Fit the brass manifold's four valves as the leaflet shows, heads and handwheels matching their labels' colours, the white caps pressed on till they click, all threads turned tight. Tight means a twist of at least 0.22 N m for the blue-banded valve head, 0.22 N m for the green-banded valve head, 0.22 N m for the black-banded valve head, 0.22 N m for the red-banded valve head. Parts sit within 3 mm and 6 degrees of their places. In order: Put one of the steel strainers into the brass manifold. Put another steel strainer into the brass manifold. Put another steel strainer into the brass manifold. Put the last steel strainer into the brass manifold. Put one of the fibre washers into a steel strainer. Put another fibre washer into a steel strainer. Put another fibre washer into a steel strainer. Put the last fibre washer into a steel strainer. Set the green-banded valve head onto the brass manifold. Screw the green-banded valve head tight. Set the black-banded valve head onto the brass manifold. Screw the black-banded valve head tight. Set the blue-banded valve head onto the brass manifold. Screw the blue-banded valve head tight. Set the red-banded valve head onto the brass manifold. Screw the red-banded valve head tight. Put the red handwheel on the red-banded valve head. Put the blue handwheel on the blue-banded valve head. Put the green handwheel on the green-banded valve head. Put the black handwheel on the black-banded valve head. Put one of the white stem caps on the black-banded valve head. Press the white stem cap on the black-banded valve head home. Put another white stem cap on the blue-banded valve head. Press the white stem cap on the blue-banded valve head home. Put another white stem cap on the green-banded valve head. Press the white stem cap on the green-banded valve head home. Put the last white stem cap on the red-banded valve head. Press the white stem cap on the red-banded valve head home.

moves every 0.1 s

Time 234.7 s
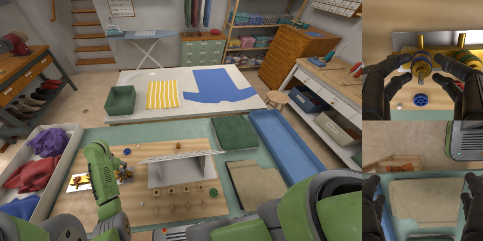C550 R620667263500600500401500490126t518426647i518574647m482574647r482426647e546620249 L409691317500600500402500480033t519524646i518475647m482475647r482525646e443643250

L500500499499442500500
L500499500500442500500
L500500499500441500500
L500500499500441500500
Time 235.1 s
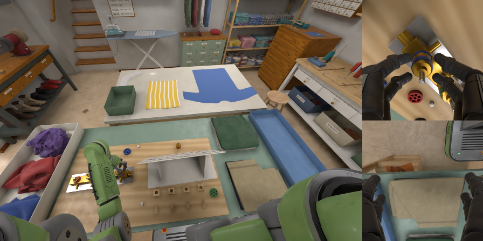C550 R620667263500600500401500490126t518426647i518574647m482574647r482426647e546620249 L409691317500600500454500411033t519524646i518475647m482475647r482525646e442645250

L500499499500442500500
L500499499500442500500
L500500499500442500500
L500500499500441500500
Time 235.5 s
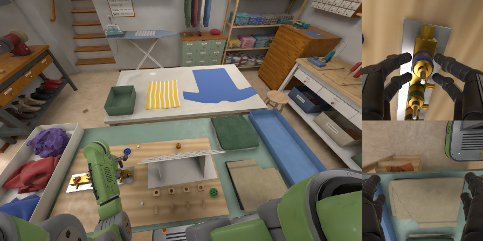C550 R620667263500600500401500490126t518426647i518574647m482574647r482426647e546620249 L409691317500600500540500408033t519524646i518475647m482475647r482525646e442646250

L499499500500441500500
L500500499500445500500
L500499499500466500500
hold
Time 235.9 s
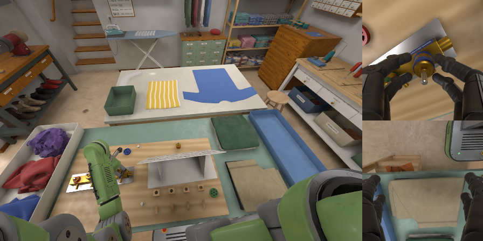C550 R620667263500600500401500490126t518426647i518574647m482574647r482426647e547620249 L409691317500600500591499459033t519524646i518475647m482475647r482525646e442646251

hold
L500500499500500500500
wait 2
Lt499498500i500503500m500503500r500497500
Lt499496500i500505500m500505500r500495500
L500500499500501500500m500505500
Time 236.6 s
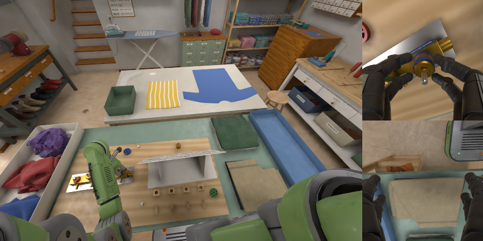C550 R620667263500600500401500490126t518426647i518574647m482574647r482426647e547620249 L409691317500600499592499460029t518523646i518477647m482477647r482523646e442646251

Lt500496500i500505500m500505500r500495500
Lt500496500i500505500m500505500r500495500
L500499499501501500500t500496500i500505500m500505500r500495500
Lt500501500i500505500m500506500r500495500
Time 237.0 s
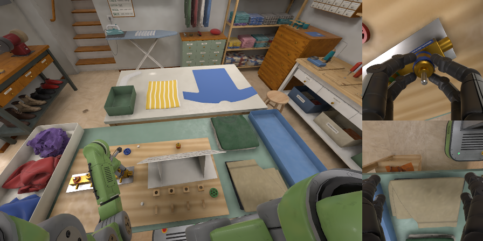C550 R620667263500600500401500490126t518426647i518574647m482574647r482426647e546620249 L409691317501600500591499459020t518519647i518483647m482483647r482517647e442647250

Li500505500m500506500r500499500
Li500501500m500506500
L500500500500505500500t500498500i500503499m500503499r500496499
L500500499500525500500t500493498i500509496m500508496r500489496
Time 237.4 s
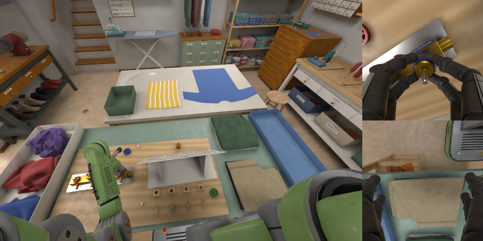C550 R620667263500600500401500490126t518426647i518574647m482574647r482426647e547620249 L409691317500600500590500456019t518520646i518485647m482488647r482517647e442646250

L500500499500547500500t500489497i500515494m500514494r500483494
L500500499500557500500t500492497i500513495m500511495r500486495
L500499499500559500500t500492497i500515494m500512494r500486494
L500499499500559500500t500491497i500516493m500513494r500485494
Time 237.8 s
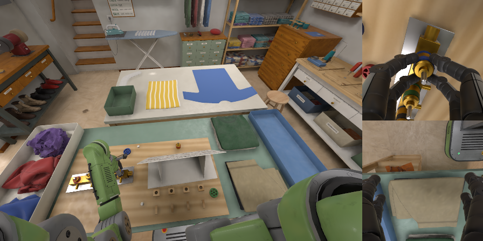C550 R620667263500600500401500490126t518426647i518574647m482574647r482426647e546620248 L409691317500600500533500406015t519517646i518486646m482489646r482514646e442646250

L500499499500559500500i500517493m500514494
L500499498500558500500i500516493
L500499498500558500500
L499499498500558500500i500517493r500488495
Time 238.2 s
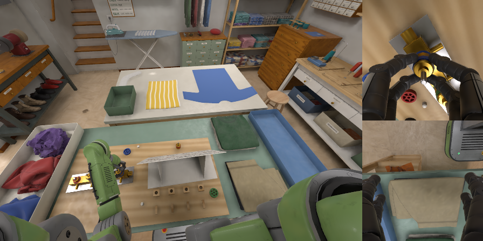C550 R620667263500600500401500490126t518426647i518574647m482574647r482426647e546620248 L409691317501600500448500415015t520516646i518485646m482490646r482512645e442645250

L499499497501559500500
L499499497501559500500
L498499497500558501500
L498499498500558501500
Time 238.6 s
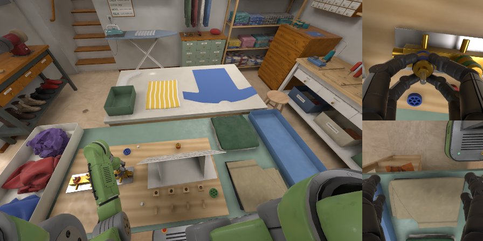C550 R620667263500600500401500490126t518426647i518574647m482574647r482426647e546620248 L409691317501600500401501487014t520515646i518485647m482490646r482511645e442643249

L498499498500559500500
L497499498500559500500
L497499498501559501500
L496499498501559501500
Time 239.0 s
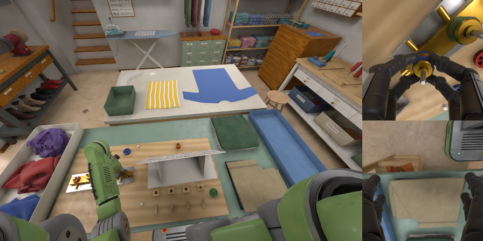C550 R620667263500600500401500490126t518426647i518574647m482574647r482426647e546620248 L409691317501600500427501569014t520515646i518485647m482490646r482511645e442641249

L496499499501559500500t498492497i501518492m501514494r501489496
L496499499501559500500i501519492m501513494r501489496
L496499500501559501500i501518492m501513493r501489495
L496499500501559501500i501519492m501513494r501488495
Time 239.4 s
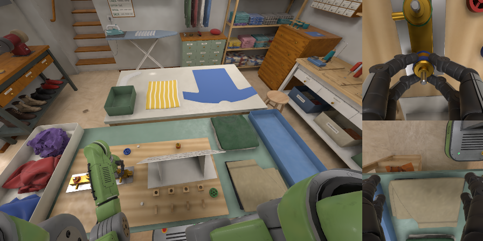C550 R620667263500600500401500490126t518426647i518574647m482574647r482426647e546620249 L409691317501600500508500600014t519516646i518486646m482490646r482512646e443639249

L496499501500558500500i501518492m501512494r501488495
L497499501500558500500i501518492m501513494r501488495e499497502
L497499501501559500500
L497499501501559500500t499491496i501517492m501513494r501488495
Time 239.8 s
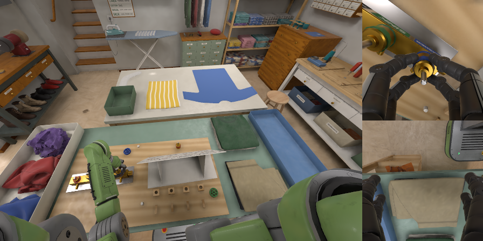C550 R620667263500600500401500490126t518426647i518574647m482574647r482426647e546620249 L409691317501600500582500557014t519516646i518486646m482490646r482512646e443637249

L498499501501554500500i501517492m501512494r501488495
L499498501500534500500i501518492m501512495r501488495
L499498501500512500500i501517493m501511495r501488495
Li501517493m501511495r501488495
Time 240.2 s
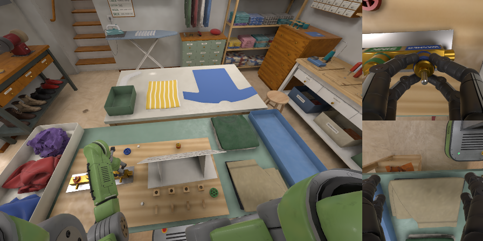C550 R620666263500600500401500490126t518426647i518574647m482574647r482426647e547620249 L409691317501600499600499508014t519517646i518487646m482491646r482512646e443636249

Li501517493m501511495r501488495
Lt499493497i501513494m501509496r501491496
Lt500498499i500505498m500503499r500497499
Lt500501500i500499500m500499500r500501500
Lt500501500i500499500m500499500r500501500
Lt500502500i500498500m500498500r500501500
Lt500502500i500498500m500498500r500502500
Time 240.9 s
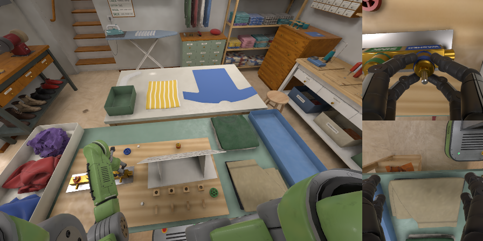C550 R620666263500600500401500490126t518426647i518574647m482574647r482426647e546620249 L409691317501600499600499508019t519519646i518484646m482489646r482514646e443636249

L500499501500494500500t499506500i500493500m500492500r500508500
L500499501500473500500t499508500i500492500m500487500r500511500
L500499501500452501500t499506500m500489500r500511500
L500500500500443500500t500501500r500506500
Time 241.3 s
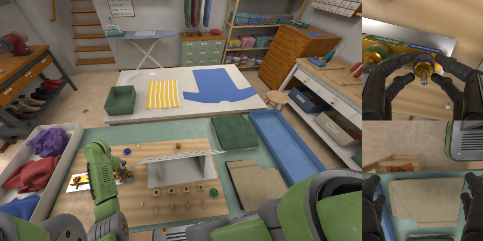C550 R620667263500600500401500490126t518426647i518574647m482574647r482426647e546620249 L409691317500600499590500544034t518527646i518477646m482478646r482524646e443637249

L500500499500441500500t500498500r500501500
L500500499500442500500
L500500499500442500500r500498500
L500499499500441500500
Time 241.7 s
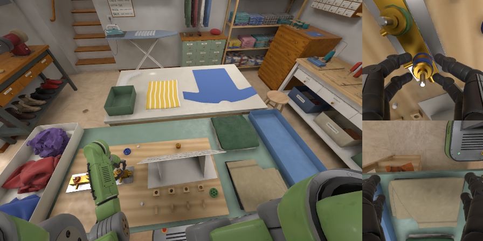C550 R620666263500600500401500490126t518426647i518574647m482574647r482426647e547620249 L409691317500600500523500597033t519525646i518476646m482475646r482525646e443639249

L500500499500441500500
L500500499500442500500
L500500499499442500500
L500499500499441500500
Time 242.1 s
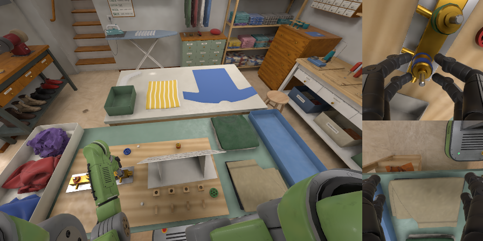C550 R620666263500600500401500490126t518426647i518574647m482574647r482426647e546620249 L409691317501600500438500579033t519525646i518476646m482475646r482524646e443641250

L500500500500441500500
L500500499500442500500
L500499499500442500500
L500499500500442500500
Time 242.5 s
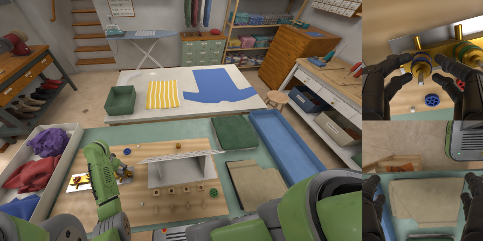C550 R620666263500600500401500490126t518426647i518574647m482574647r482426647e547620249 L409691317500600500400500502033t519525646i518476646m482475646r482524646e443643250

L500500499500442500500
L500500499500441500500
L500500499500441500500
L500499499500442500500
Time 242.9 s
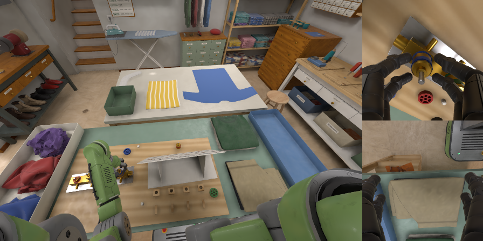C550 R620666263500600500401500490126t518426647i518574647m482574647r482426647e547620249 L409691317500600500436500423033t519525646i518476646m482475646r482524646e443645250

L500499499500441500500
L500500499500441500500
L500500500500442500500
L500500499500442499500
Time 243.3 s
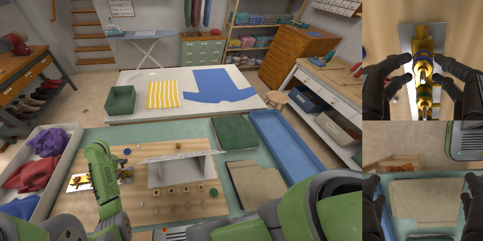C550 R620666263500600500401500490126t518426647i518574647m482574647r482426647e547620249 L409691317500600500519500402033t519525646i518476646m482475646r482524646e442646250

L500499499500442500500
L500499499500441500500
L500499499500445500500
L499499499500466500500
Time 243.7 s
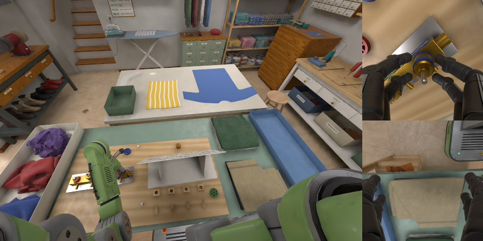C550 R620666263500600500401500490126t518426647i518574647m482574647r482426647e547620249 L409691317500600500587500451033t519525646i518476646m482475646r482524646e442646251

L500500499500488500500
hold
hold
Lt500498500i500502500m500502500r500498500
Lt500496500i500505500m500504500r500496500
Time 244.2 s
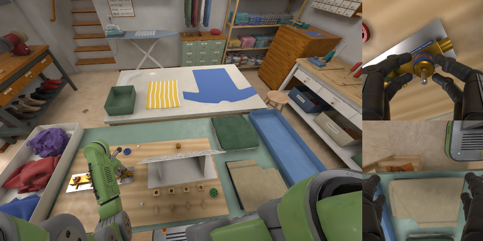C550 R620666263500600500401500490126t518426647i518574647m482574647r482426647e547620249 L409691317500600500592499460033t519524646i518476646m482476646r482524646e442647251

L500500499500501500500r500496500
Lt500496500i500504500m500504500r500496500
Lt500496500i500505500m500504500r500496500
L500499499500501500500r500496500
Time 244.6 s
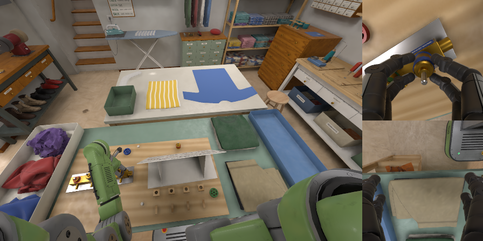C550 R620666263500600500401500490126t518426647i518574647m482574647r482426647e547620249 L409691317500600500591499460022t519519646i518481646m482480646r482519646e442647251

Lt500496500i500505500m500504500r500496500
Lt500501500i500505500r500495500
Li500505500m500504500r500500501
L499500499500504500500i500499500m500504501r500501500
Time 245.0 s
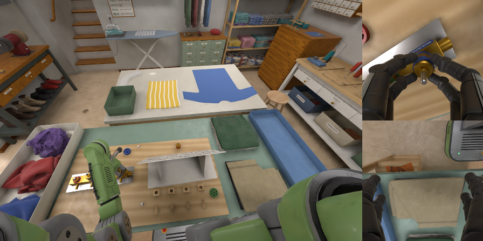C550 R620667263500600500401500490126t518426647i518574647m482574647r482426647e546620249 L409691317500600499591499459018t519519646i518485647m482484646r482517647e442647251

L499500499500523500500
L500500499501543500500m500504500
L500500499501552500500m500506499
L500500499500553500500t500499500i500504499m500503499r500497499
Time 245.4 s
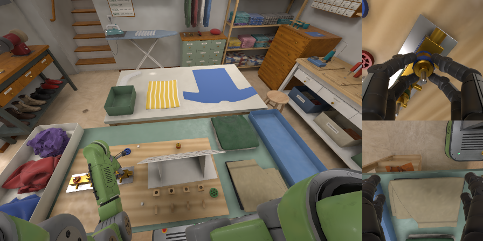C550 R620666263500600500401500490126t518426647i518574647m482574647r482426647e547620248 L409691317500600500557500418021t519520646i518483647m482488647r482518647e442646250

L500499499500553500500t500494498i500511496m500508496r500490496
L501499499500553500500t500489496i500517493m500511494r500485494
L501500499500554500500t500489496i500520492m500513494r500485494
L500499499500554500500r500489496
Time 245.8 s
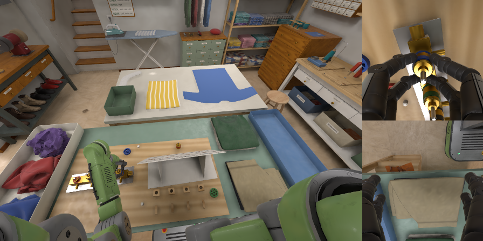C550 R620666263500600500401500490126t518426647i518574647m482574647r482426647e547620248 L409691317500600500480500402017t519517646i518484646m482492645r482511644e443645250

L500499498500553500500
L500499498500553500500i500518493m500511495
L500499498500553500500
L500499497500553500500
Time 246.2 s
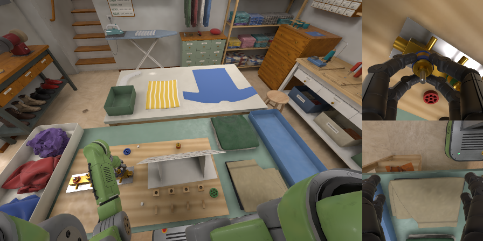C550 R620667263500600500401500490126t518426647i518574647m482574647r482426647e546620248 L409691317501600500415500447017t519517645i518484647m482492645r482511644e442644250

L499499497500554500500
L499499497500554500500
L498499497501553501500
L498499497501553501500
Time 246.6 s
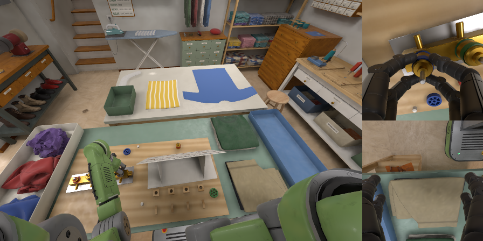C550 R620667262500600500401500490126t518426647i518574647m482574647r482426647e546620248 L409691317501600500403501525017t519516645i518484647m482492645r482511644e442643249

L497499497500554501500
L497499497500553500500
L496499498500553500500
L496499498501554501500
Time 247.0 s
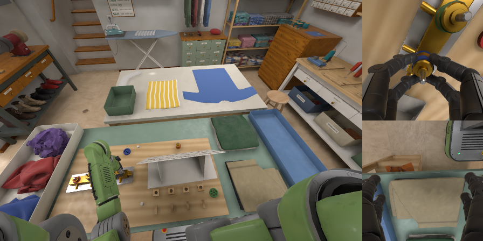C550 R620667263500600500401500490126t518426647i518574647m482574647r482426647e546620248 L409691317501600499451501587016t519516645i518484647m482492645r482511645e442641249

L496499499501554501500
L495499499500551500500t499492497i500518492m500510496
L495499500500544500500
L496499500501537501500i501519492
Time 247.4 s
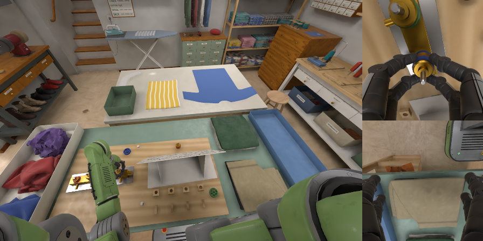C550 R620667263500600500401500490126t518426647i518574647m482574647r482426647e546620249 L409692317501600499524501597016t519517645i518485646m482492645r482511645e442639250

L496499500501533501500
L496499501501532500500
L496498502501532500500m501507497
L496498502501530500500
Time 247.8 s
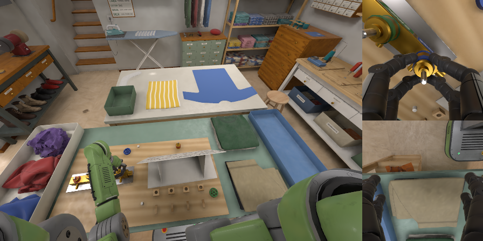C550 R620667263500600500401500490126t518426647i518574647m482574647r482426647e546620249 L409692317501600500567500575016t520516645i518485646m482495645r482510644e443638249

L497498502500519501500i501519492m501505498r501491496
L497498503500507501500
Li501518492m501502498r501491496
hold
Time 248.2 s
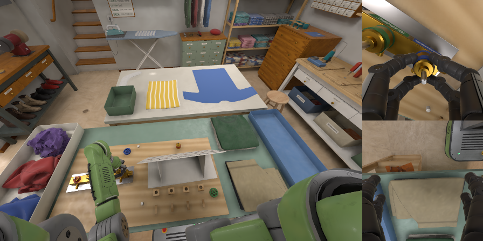C550 R620667263500600500401500490126t518426647i518574647m482574647r482426647e546620249 L409692317501600499578500563015t520516645i518485646m482496644r482510644e443637249

L497498503501503500500
L497498503501511500500
L497498503500519501500i501518492m501502499r501491496
L497498503500523501500
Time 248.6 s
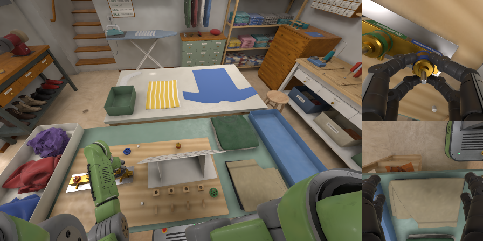C550 R620667263500600500401500490126t518426647i518574647m482574647r482426647e546620249 L409692317500600499586500551016t520516645i518484646m482497644r482510644e443637249

L497498503501522500500i501519492m501501500r501491496
L497498503501515500500i501519492m501500500r501491496
Li500518493m500506496r500490496
hold
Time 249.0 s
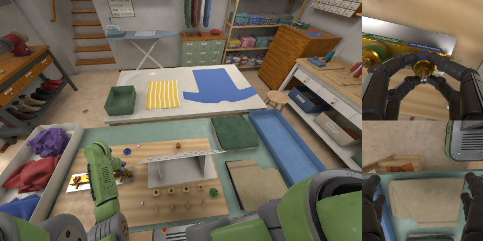C550 R620667263500600500401500490126t518426647i518574647m482574647r482426647e546620249 L409692317500600500594500533016t521516645i518484646m482499644r482510644e443637249

hold
L498497503t499494498i500516494m500503497r500492497
L498497503500501500500t499500499i500506497m500493500r500501499
Lt498506501i500496500m500481503r500510502
Lt498509501i500493500m500477503r500514502
L497497503501500501500t498508501i500493500m500475504
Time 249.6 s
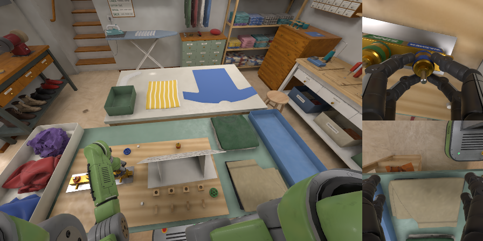C550 R620667263500600500401500490126t518426647i518574647m482574647r482426647e546620249 L409691317500600500595500532025t520521646i518480646m482486645r482518646e443636249

L499500501500496500500t498504501m500483502
L500500500500480500500i500498500m500495500
L500500499500463500500m500501500
L500500499500455500500m500504500
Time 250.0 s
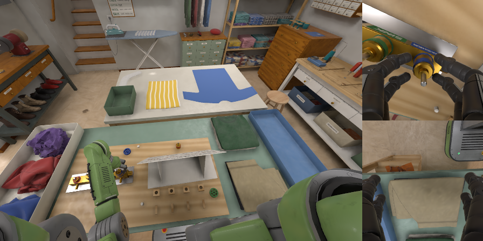C550 R620666263500600500401500490126t518426647i518574647m482574647r482426647e547620248 L409691317500600500581500558034t518525647i518475646m482473646r482525646e443637249

L500499499500454500500
L500499499500454500500
L500500499500457500500
L500499500500473500500
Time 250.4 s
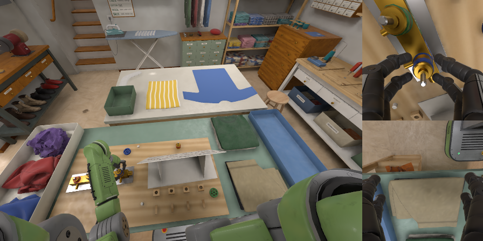C550 R620667263500600500401500490126t518426647i518574647m482574647r482426647e546620249 L409691317500600500526500597034t518525647i518475646m482475647r482525646e443639249

hold
L500500499
hold
Lt500497500i500502500m500503500r500498500
Lt500494500i500505500m500505500r500496500
